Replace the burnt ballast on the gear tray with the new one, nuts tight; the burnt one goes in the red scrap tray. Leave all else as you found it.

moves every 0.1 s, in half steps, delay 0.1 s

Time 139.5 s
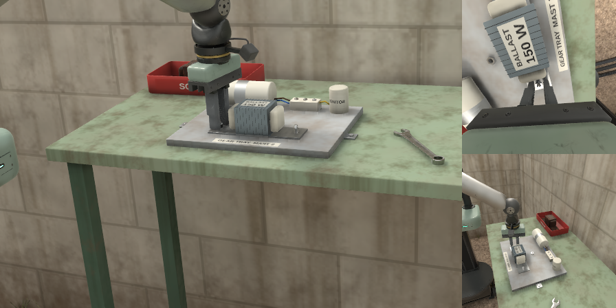C522 R485624597500600500451500413013e429525539

hold
R500500500500508500500e500502494
R500500500500548500500
R500500500500592500500
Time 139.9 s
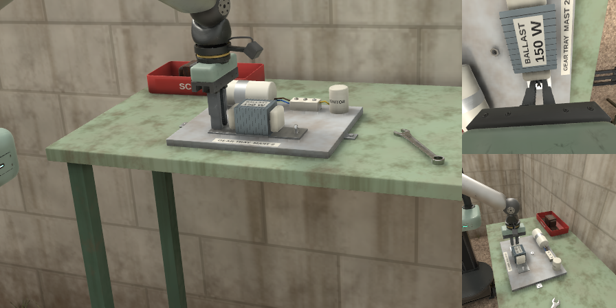C522 R485624597500600500457500410012e429526538

R500500500500610500500
R500500500500612500500
R500500500500612500500
R500500500500612500500
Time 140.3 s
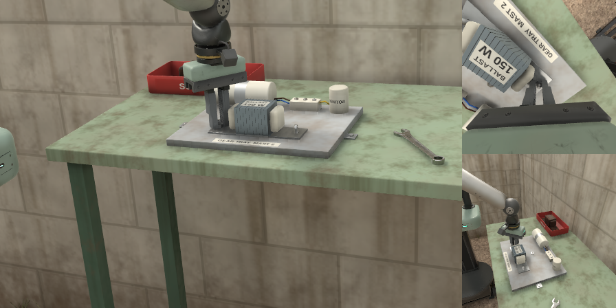C522 R485624597500600500406500466012e427521544

R500500500498612500500e489482532
R500500500498612500500
R500500500500614500500
R500500500500612500500
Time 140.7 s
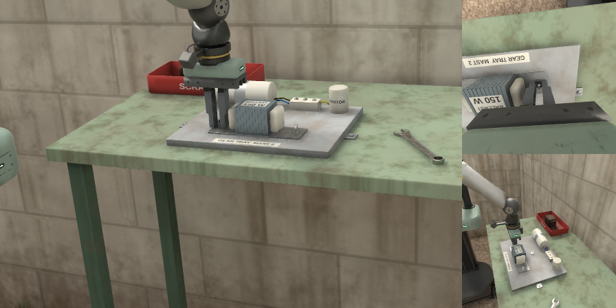C522 R485624597500600500413500550012e424516551

R500500500500612500500
R500500500500612500500
R500500500500612500500
R500500500500612500500
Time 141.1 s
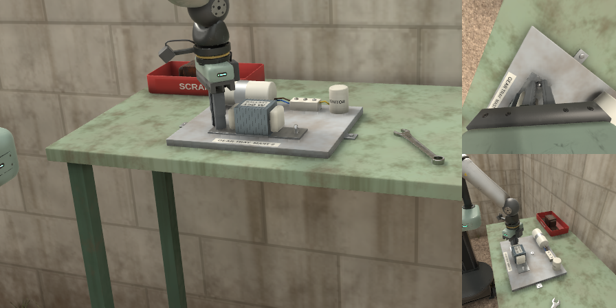C522 R485624597500600500483500598012e421513559

R500500500500612500500
R500500500500612500500
R500500500500612502500e491498530
R500500500500612502500
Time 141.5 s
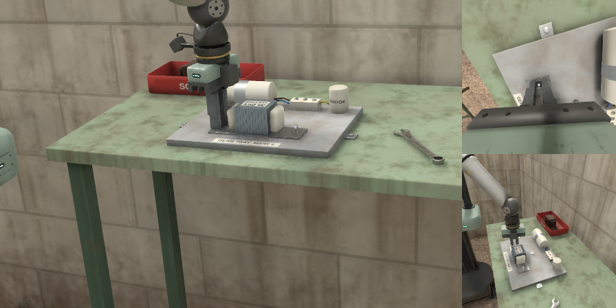C522 R485624597500600500564500577012e419511568

R500500500500612500500
R500500500498612500500
R500500500498612500500
R500500500500608500500
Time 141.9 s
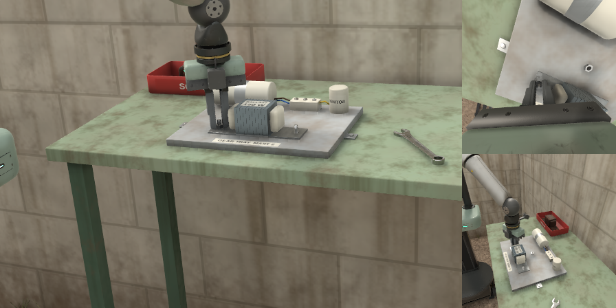C522 R485624597500600500600500500012e416511575

R500500500500588500500
R500500500500566500500
R500500500500556500500
R500500498500552500500
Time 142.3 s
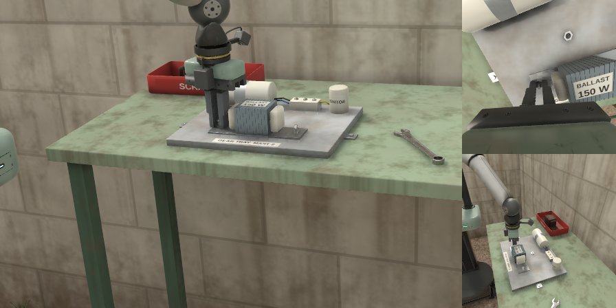C522 R485624597500600500578500437013e414511581

R500500500500532500500
R500500500
hold
hold
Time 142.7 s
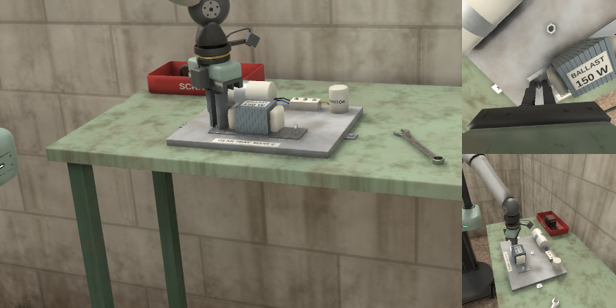C522 R485624597500600500561500420014e414512584

R500500500500500500510
R500500500500500500506
hold
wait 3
R500494500498496500500
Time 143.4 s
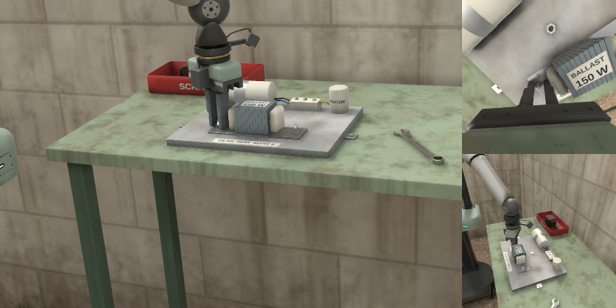C522 R485624597500600500561500420020e414512584

R500486500498488500500
R500474500500462500500
R500464498502434500500
R500454500500412500500
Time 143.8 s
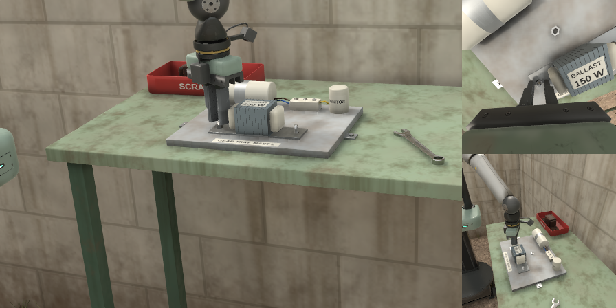C522 R485621597500600500571500430020e413510582

R500448500500398500500e494476458
R506456502500392500500e500484456
R512466503500390500500
R520480509500390500500
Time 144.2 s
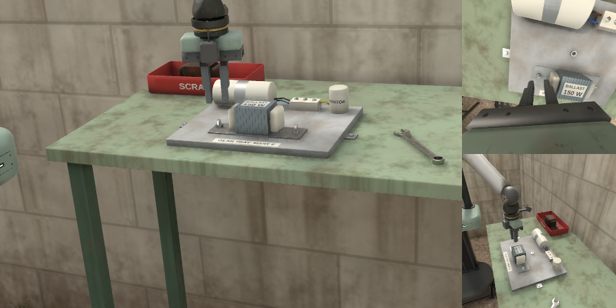C522 R486610597500600500600500498020e411506574

R526490511500392500506
R530498511500392500500
R533500514500390500500
R533500514500390500500
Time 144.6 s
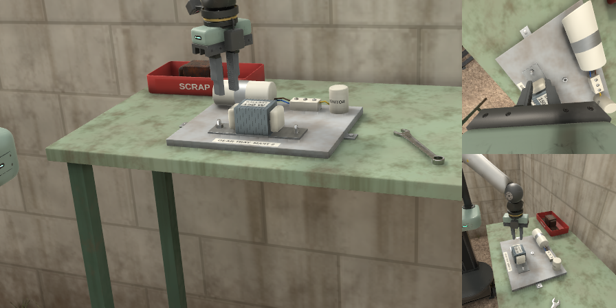C522 R491607599500600500568500573026e416509568

R533502514500392500500
R531502513500392500500
R531502513500390500500
R533504514500390500500
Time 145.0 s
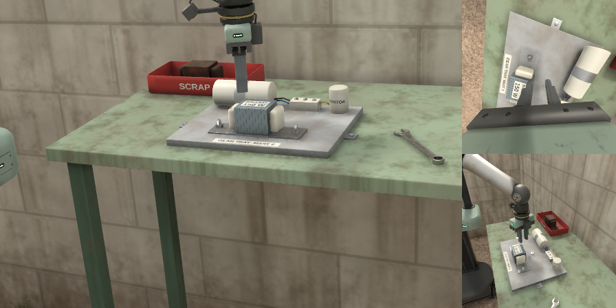C522 R499607602500600500490500600026e423516564

R534510512500392500500
R531524513500390500500
R530534511500392498500
R522540509500398498500
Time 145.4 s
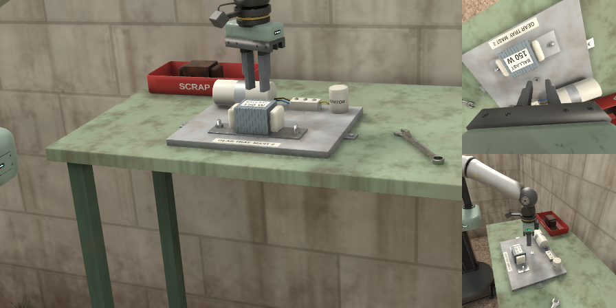C522 R506610605499600500419500558026e430526563

R512538507500408500500
R506528502500434500500
R502518500500462500500
R500508500500484500500
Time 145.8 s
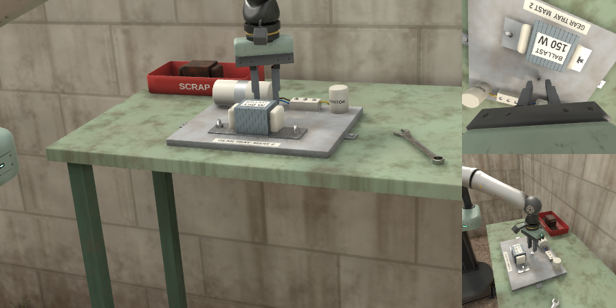C522 R509618606500600500400500495026e435534562

hold
hold
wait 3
R500510500
R500522500
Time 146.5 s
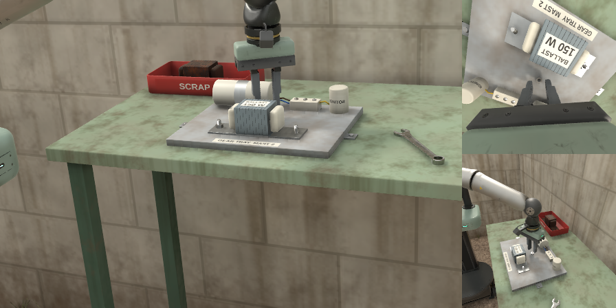C522 R509619606500600500401500488026e435535561

R500528500
R498524500
R500514500
R500506500
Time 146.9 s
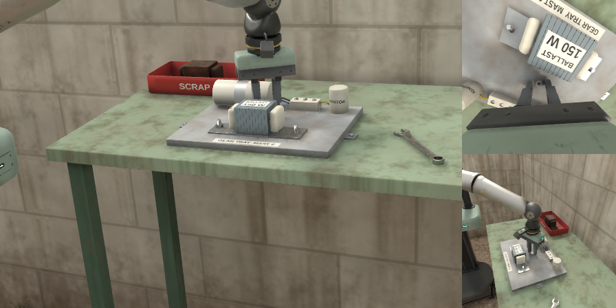C522 R509624606500600500401499488026e436537561

R500502500
hold
hold
hold
R500500500500500498474
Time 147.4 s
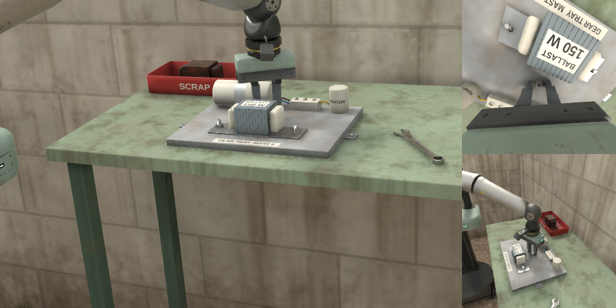C522 R509625606500600500401500488026e436537561

hold
hold
hold
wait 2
R500482500500496500500
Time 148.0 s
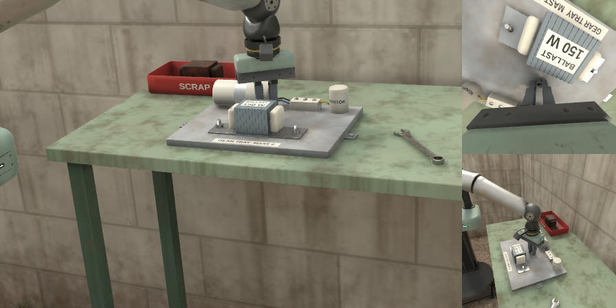C522 R509625606500600500401500488012e436537561

R500462498500490500500e498490490
R505434488500470500500
R513418477500444502500
R522426457500418502500
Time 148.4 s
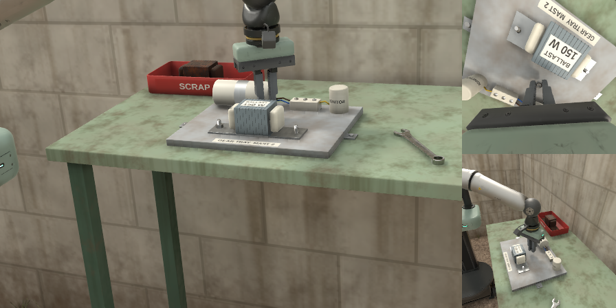C522 R510617605501600500403500476012e435534559

R529450441500400500500
R533476429500392500500
R533496429500392500500
R531522437500400500500
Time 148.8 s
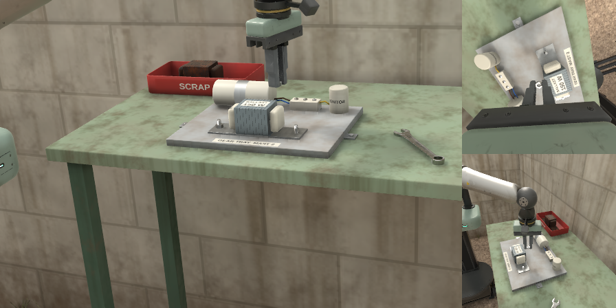C522 R515604593500600500443500418012e436535552

R524538449500414500500
R515542471500442498500
R509538486500470498500
R502522496500488500500
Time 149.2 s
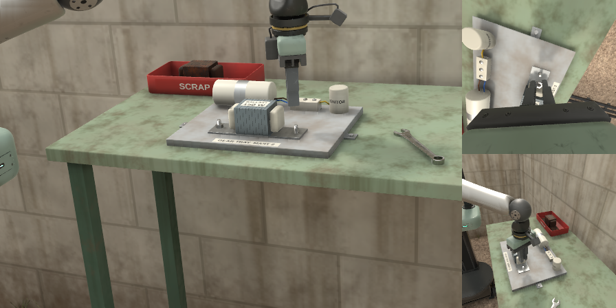C522 R521611582500600500502500400012e438542546

hold
hold
hold
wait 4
R500512500
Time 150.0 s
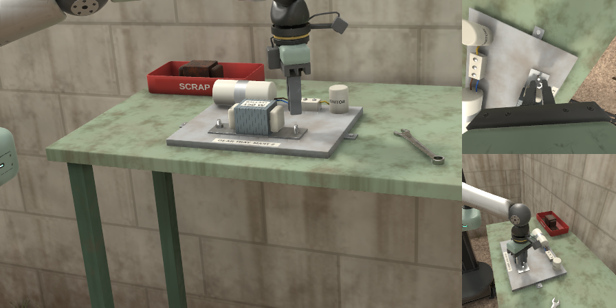C522 R521614581500600500508500400012e439543546

R500524502
R500526500
R498520500
R500518500
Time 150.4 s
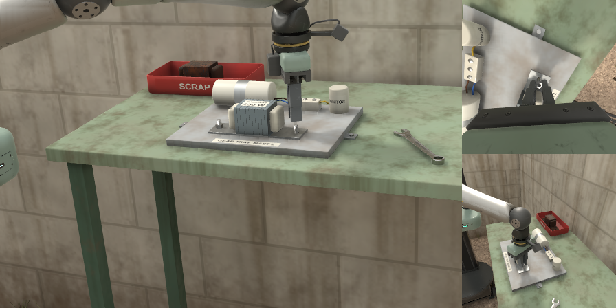C522 R521618582500600500508500400012e439545546

R500516500
R500516500
R500512500
R500508500
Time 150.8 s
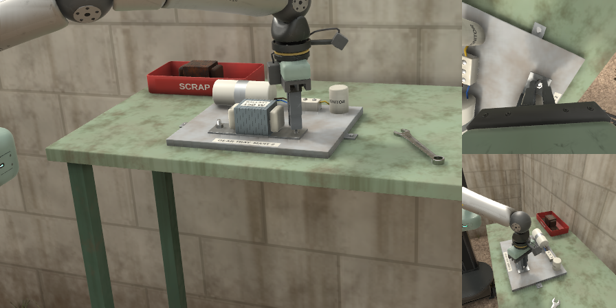C522 R521621582500600500508500400012e440546545

R500502500
hold
hold
R500502500500548500500
R500502500500598500500e500496506
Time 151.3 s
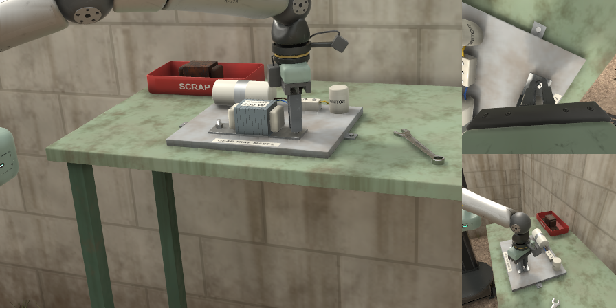C522 R521622581500600500508500400012e440546545

R500502500500616500500
R500502500500616500500
R500502500500614500500
R500502500500616500500
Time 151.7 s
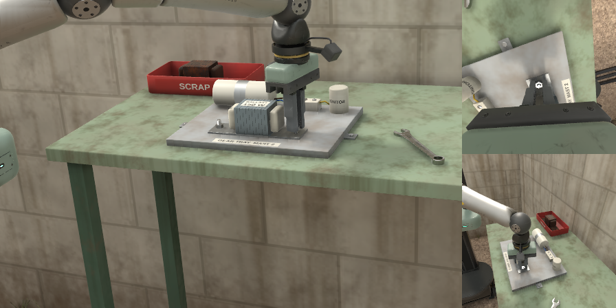C522 R521622582500600500432500426012e439544548

R500502500500616500500
R500502500500614500500
R500502500500616500500
R500502500500616500500
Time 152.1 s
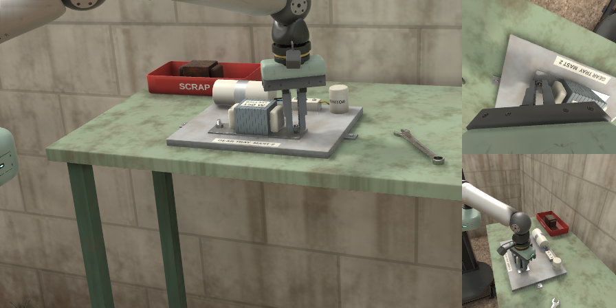C522 R521622582500600500400500506012e439542551

R498502500500616500500e498494510
R498502500502614500500
R498502500502614502500
R498502500500616502500
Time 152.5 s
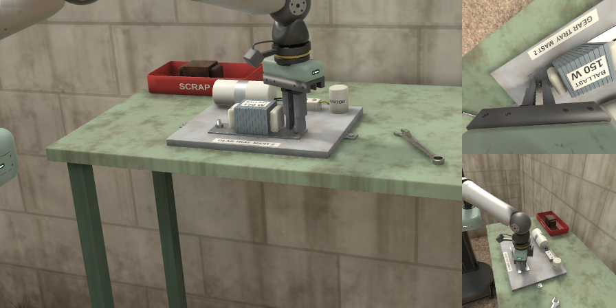C522 R521622582501600500442500582012e438540554

R498502500500616502500
R498502500500616500500
R498502500500616500500
R498502500500614502500
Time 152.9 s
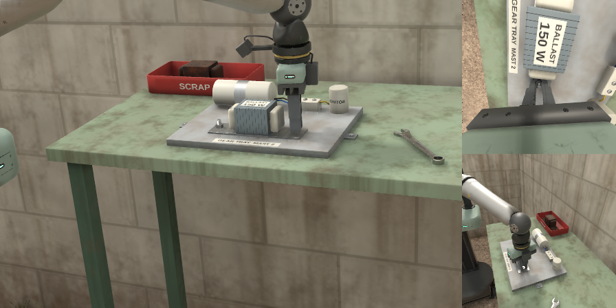C522 R521623581501600500528500596012e437539559

R500502500500614502500
R500502500500616500500
R500500500500616500500
R500500500500616500500
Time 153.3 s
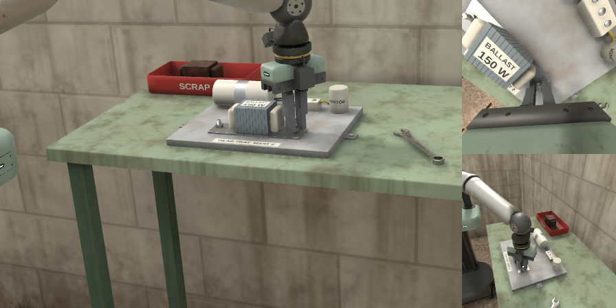C522 R521623581500600500592500539012e436538564

R500500500500614500500
R500500500500606500500
R500500500500566500500
hold
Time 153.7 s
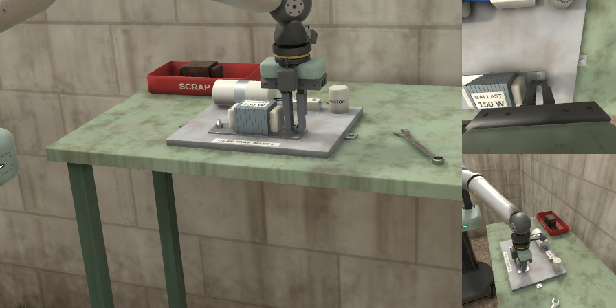C522 R521623581500600500589500455012e436538568

hold
hold
R500500500500500500510
R500500500500500500508
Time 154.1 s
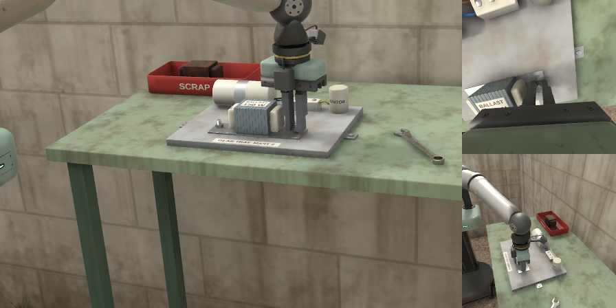C522 R521623581500600500584500446012e436538569

hold
hold
R500500500500474500500
R500500500500428500500
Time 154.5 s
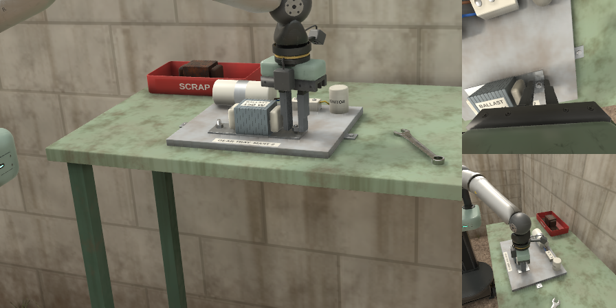C522 R521623581500600500586500449020e436538569

R500500500500398500500e503498474
R500498500500388500500
R500500500500388500500
R500500502500388500500
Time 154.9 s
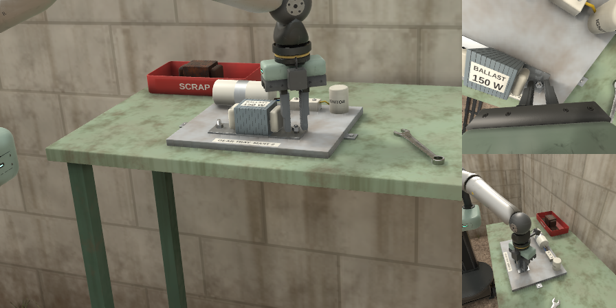C522 R521622581500600500597500523020e436538565

R500500500500386500500
R500500498500386500500
R500502500500388500500
R500500500500388500500
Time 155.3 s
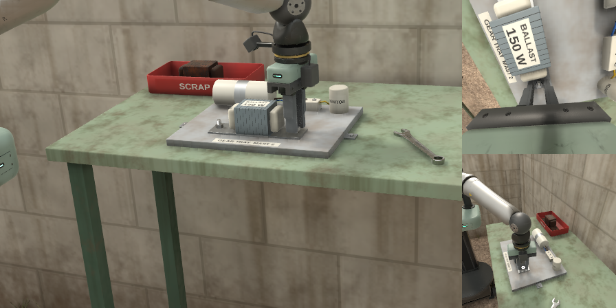C522 R521622581500600500544500590020e437538560

R500500500500388500500
R500500500500388500500
R500500500500386500500
R500500500500386500500
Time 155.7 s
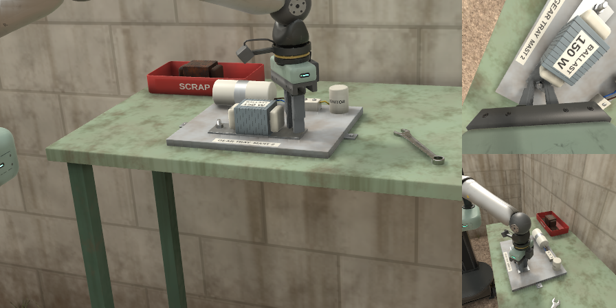C522 R521623581500600500460500592020e438539556

R500500500500388500500
R500500500500388500500e505512478
R500500500500388500500
R500500498500388500500
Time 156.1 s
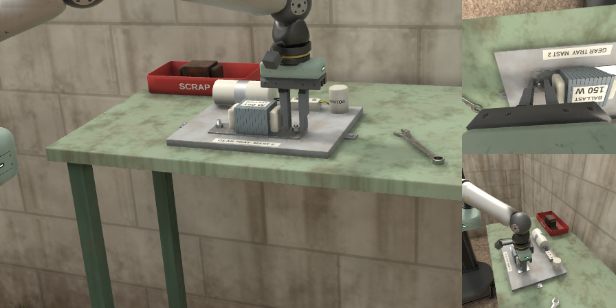C522 R521622581500600500404500528020e439541552

R500500500500388498500
R500502500500388498500
R500502500500386500500
R500500500498386500500
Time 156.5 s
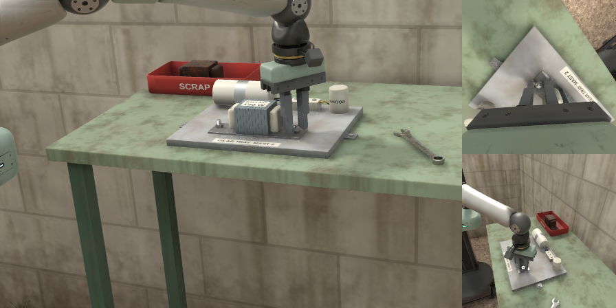C522 R521623581500600500417500445020e439543549

R500498500500388500500
R500500502500388500500
R500502500500414500480e503514486
R500500500500460500500
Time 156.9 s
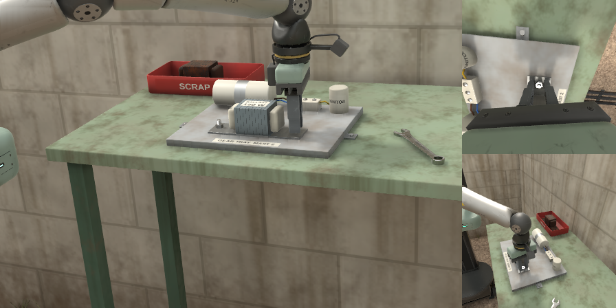C522 R521623582500600500486500401016e440546547

hold
hold
R500500500500526500500
R500500500500574500500
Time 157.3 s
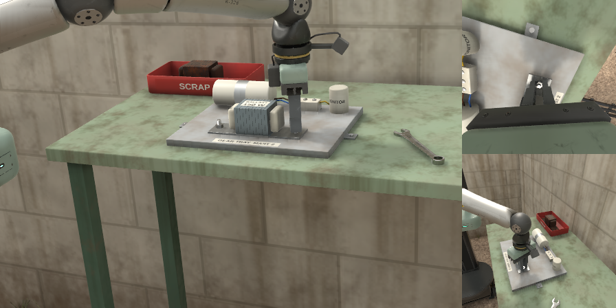C522 R521623581500600500493500400012e440547545

R500500500500606500500
R500500500500614500500
R500500500500616500500
R500500500500616500500
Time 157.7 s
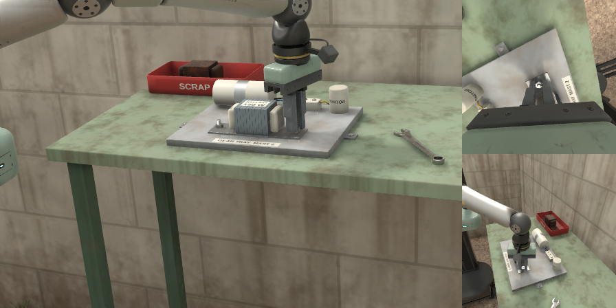C522 R521623582500600500424500435012e439545548

R500500500500616500500
R500500500500616500500
R500500500500614500500e497492512
R500500500500614502500
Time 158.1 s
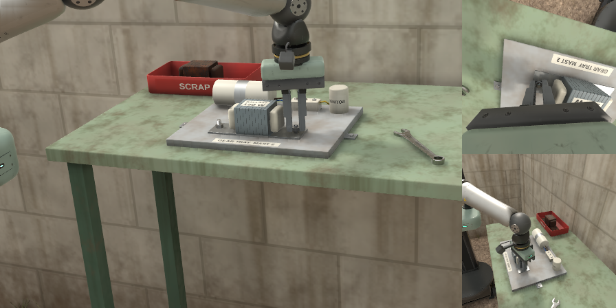C522 R521623582501600500402501519012e439542551

R500500500500616502500
R498500500500616500500
R498500500500616500500
R498500500500616500500
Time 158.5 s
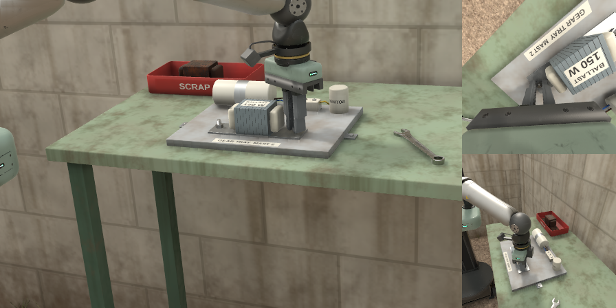C522 R521623581501600500453500588012e438540555

R498500500500614502500
R498500500500614502500
R498500500500616500500
R498500500500616500500e497496512
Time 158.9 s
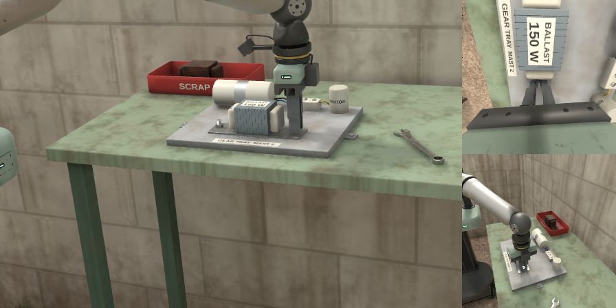C522 R521623581500600500529500596012e437539560

R498500500500614500500
R500500500500616500500
R500500500500616500500
R500500500500614500500
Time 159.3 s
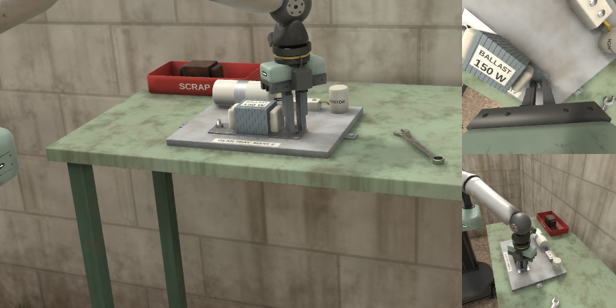C522 R521623581500600500596500527012e436538563

R500500500500614500500
R500500500500616500500
R500500500500590500500
R500500500500542500500
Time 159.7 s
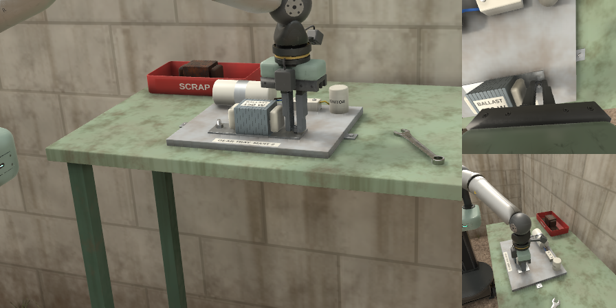C522 R521623581500600500583500444012e436538568

hold
hold
R500500500500498500510
R500500500500500500508
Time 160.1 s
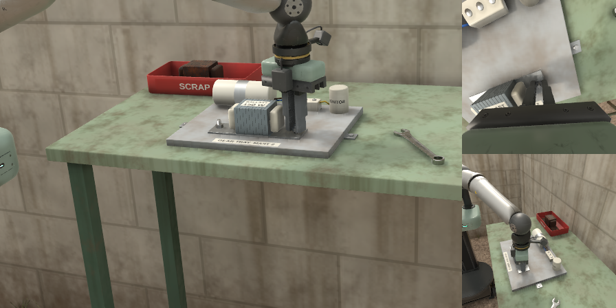C522 R521623581500600500577500436012e436538569

hold
hold
R500500500500490500500
R500500500500450500500
